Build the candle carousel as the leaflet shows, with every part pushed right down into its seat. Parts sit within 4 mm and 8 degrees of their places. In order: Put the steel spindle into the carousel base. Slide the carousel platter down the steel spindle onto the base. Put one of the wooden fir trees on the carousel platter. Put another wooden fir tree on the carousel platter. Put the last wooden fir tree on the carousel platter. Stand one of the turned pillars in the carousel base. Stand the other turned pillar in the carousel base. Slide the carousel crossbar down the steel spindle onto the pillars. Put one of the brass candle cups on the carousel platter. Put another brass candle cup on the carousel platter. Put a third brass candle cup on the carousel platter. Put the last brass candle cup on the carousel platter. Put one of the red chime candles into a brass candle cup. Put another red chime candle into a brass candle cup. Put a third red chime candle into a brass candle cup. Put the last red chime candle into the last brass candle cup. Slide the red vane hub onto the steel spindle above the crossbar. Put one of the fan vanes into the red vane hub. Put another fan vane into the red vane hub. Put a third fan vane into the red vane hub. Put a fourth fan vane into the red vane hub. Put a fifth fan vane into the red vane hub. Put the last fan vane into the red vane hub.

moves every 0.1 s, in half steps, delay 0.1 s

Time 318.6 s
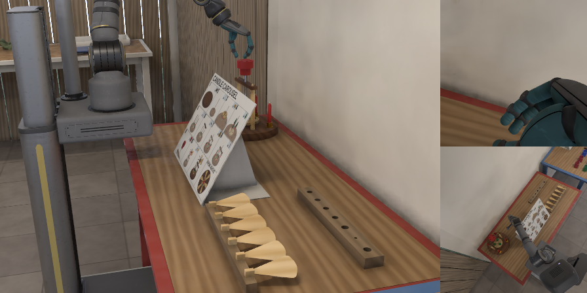C519 R515564648503600508596500472017t513524604i520554605m505555605e413503668

R500498488
hold
hold
hold
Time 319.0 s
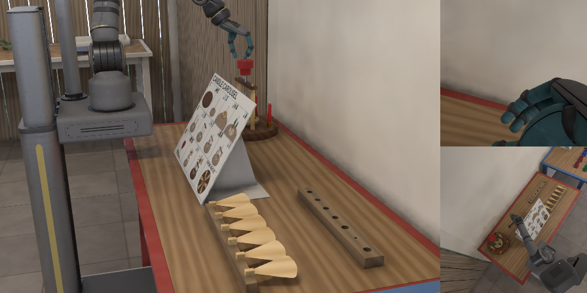C519 R515563645503600508595500469019t513524605i520555605m505556605e414503667

hold
hold
R502502500
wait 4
Rt500496501i500505502m500497498
Rt500486502i498516503m499487489
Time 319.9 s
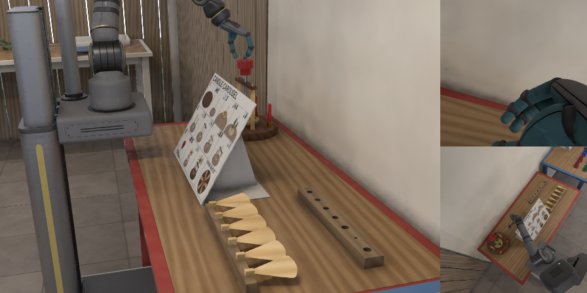C519 R515564645503600508595500469020t513523605i520556605m505555604e414503667

Rt500476501i497525501m499481474
Rt500473498i494524498m500485467
Rt500478496i495519496m501494470
Ri495511497m501499483
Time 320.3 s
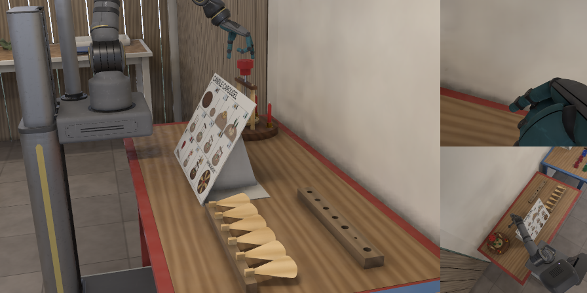C519 R515564645503600508595500469051t513496605i515584606m505536571e414503667

Rt500493498
Rm500500497
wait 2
B500499500
B499492500
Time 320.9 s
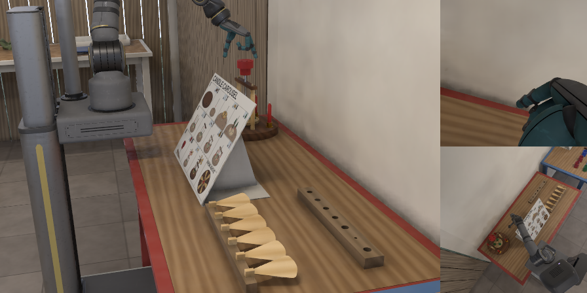C519 R515564645503600508595500469061t513490603i513589604m505537563e414503667

B498479500
B496464500
B495451500
B494443500
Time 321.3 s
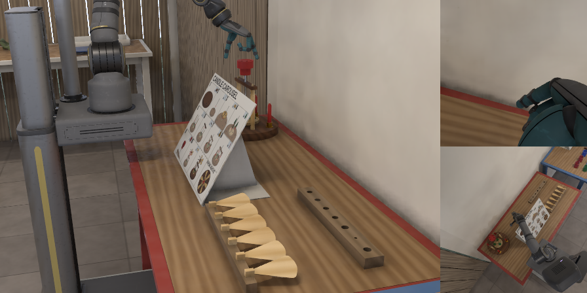C519 R516564634503600507595500469061t513490603i513589604m505537563e416503653

B494440499
B494442499
R500500502 B495448500
B496458500
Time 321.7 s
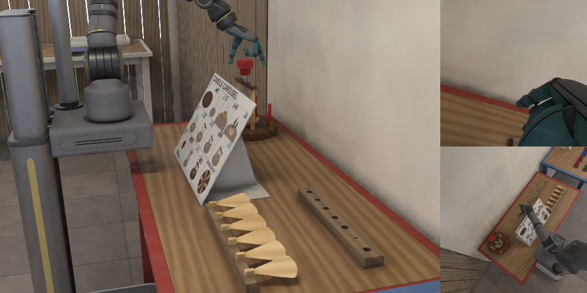C519 R520564609503600508595500469061t513490603i512589604m505537563e419503630

B497471500
B498486500
hold
hold
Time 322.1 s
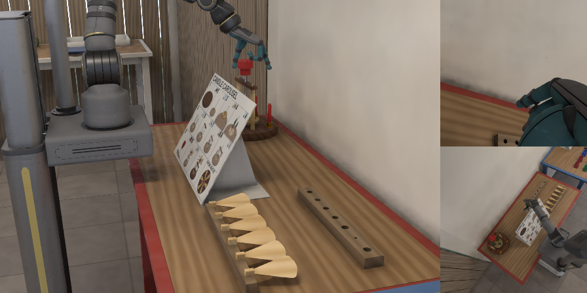C519 R521564599503600508595500469061t513490603i512589604m505537563e420503622

R502500502500502500500
hold
hold
hold
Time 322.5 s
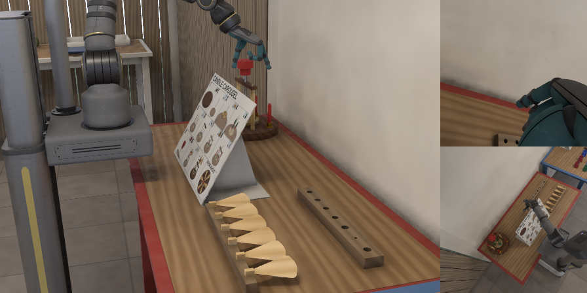C519 R521564600503600508595500468061t513490603i512589604m505537563e420503623

R500500486500504500500t500507502i500498501
R500502470502506500500t500513502i500493502
R496506440504514499500t500516501i500489501
R494510414504520499500t500512500i500489501
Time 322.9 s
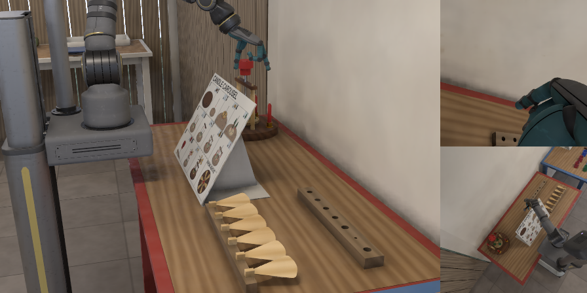C519 R521564595504600509594500465046t513500605i513582606m505537563e421502621

R491514392504526497500t500509500i500489500
R491518380506530497500t500511500i500489500
R490524374506532497500t500515500i500489500
R488530374506532497500t500511500i500489500
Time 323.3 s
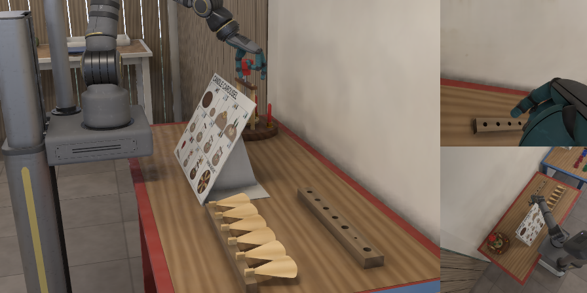C519 R519567577506599511587500451029t513511605i513570606m505537563e424501617

R489536376505532495500t500509500i500488500
R487540381503530495500t500499500i500497500
R489538391503528495500t501507498i501490498m500500498
R490536400503526495500t500503500i500495500m500499500
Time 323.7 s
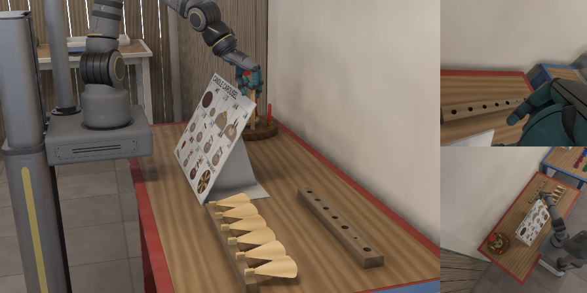C519 R517574552511598513575500433015t513520605i513559605m505537562e431498603

R491538404503526495500t501507499i501492499m500500499
R489546396503528495500t499500501i499500501m500500501
R488556389503530495500
R486562387503530495500t499498500
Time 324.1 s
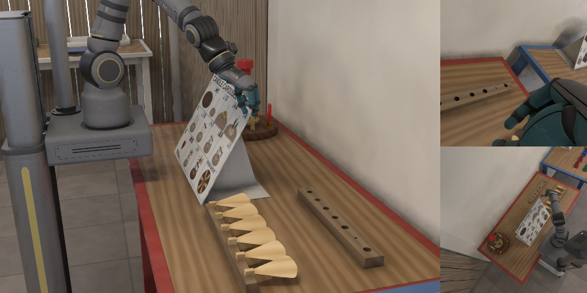C519 R516582534517598513562500422009t513524605i513555606m505537562e441501596

R484566387503530495500
R484566389501528494500
R485570391501526494500e555542434
R483572395501526494500e551546430
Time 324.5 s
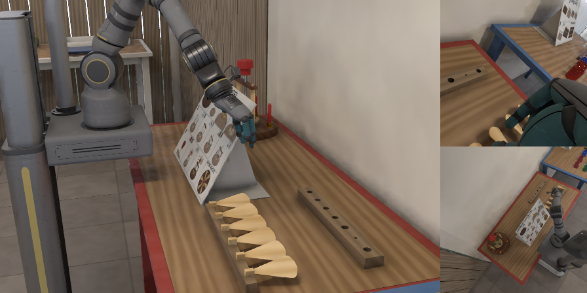C519 R513594514522597512547500412010t513523604i512556606m505537562e452507585

R484574397501526496500e544552427
R484576399501526496500e535556420
R486578401501522496500e529564419
R486580403499520494500e525570422
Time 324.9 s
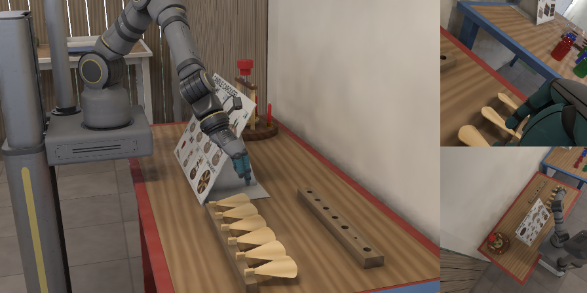C519 R510608495526596510533501406010t513523604i512556606m505537562e460518571

R487580407499518496500e520576427
R488578415497512496500e515576431
R490568431498508498500e508570442
R493550452e504552459
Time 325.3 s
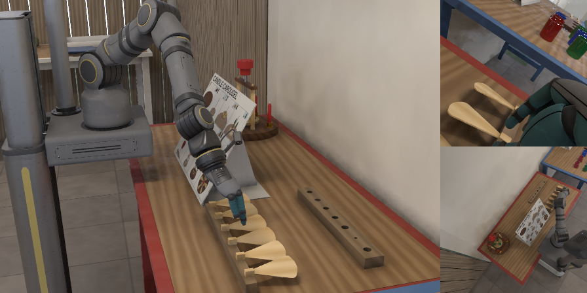C519 R508623480529595508525501403010t513523604i512556606m505537562e463531559

R496530472
R500512488
hold
hold
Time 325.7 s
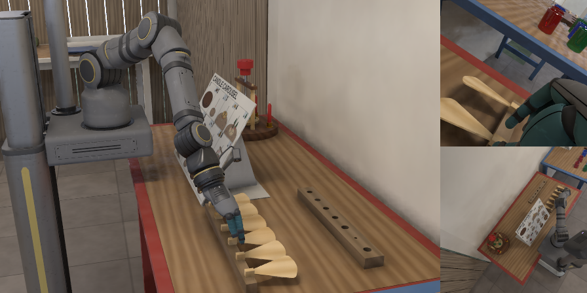C519 R508627476529596507524500403010t513523604i512556606m505537562e463536556

hold
hold
hold
R500498502
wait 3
R501508496
R503518492t500503500i500497499
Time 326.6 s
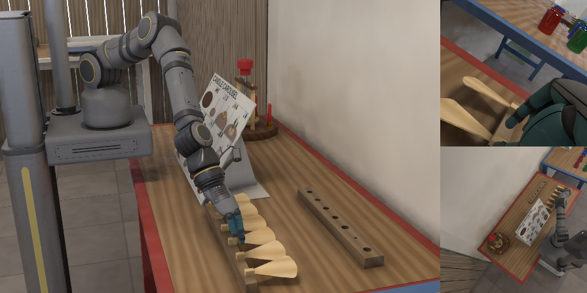C519 R508627476529596507524500403010t513523604i512556606m505537562e463536556

R504532487i501494499
R504542487t500502500i500498500
R503542492t500502499i500497499
R501532496t500501500i500501500
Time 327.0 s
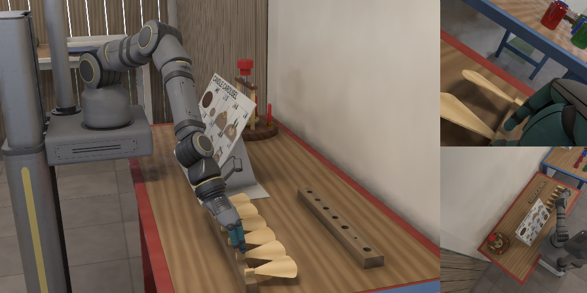C519 R508634474529596507524500403006t513526604i513552605m505537562e464542553

R502518500t500500501
R500506500t500499501
hold
Rt500503500i500499501
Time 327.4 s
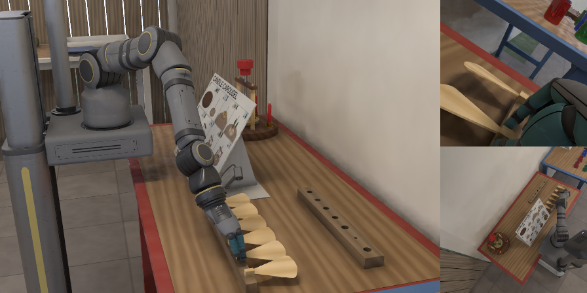C519 R508636474529596507524500403006t513526605i513552605m505537562e463543552

Rt500506500i500496501
Rt500506500i500495500
Rt500506500i501493500
Rt500502499i501495499
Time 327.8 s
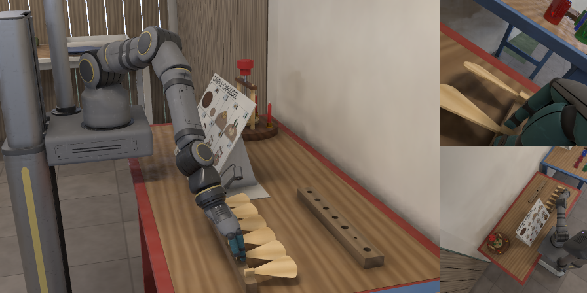C519 R508636474529596507524500403001t513530605i513550606m505537562e463543552

Rt500506497i501492497m500500499
Rt501510496i502489495m500500497
Rt501511496
Rm500500497
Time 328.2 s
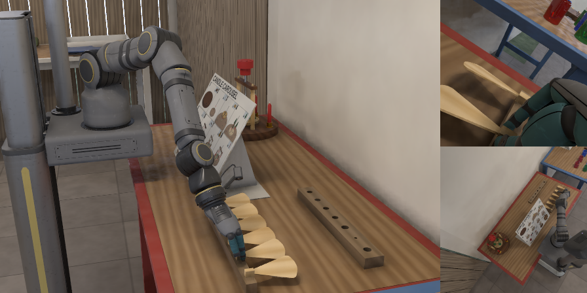C519 R508636474529596507524500403000t512530604i514548605m505537560e463543552

Rt501510497i501491497m500500497
hold
hold
R502486500m500500497
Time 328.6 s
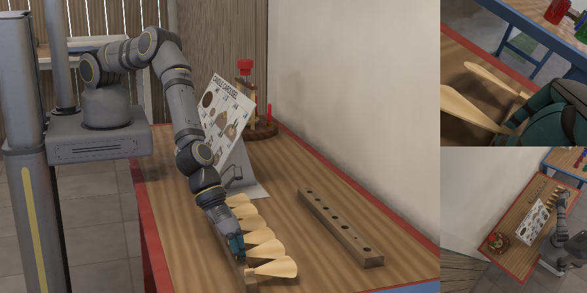C519 R508636474529596507524500403000t512530604i513548606m505537558e463543552

R502472502
R503452508500498500500
R503438520500496500500t502510497m500500498
R504424542500492500500
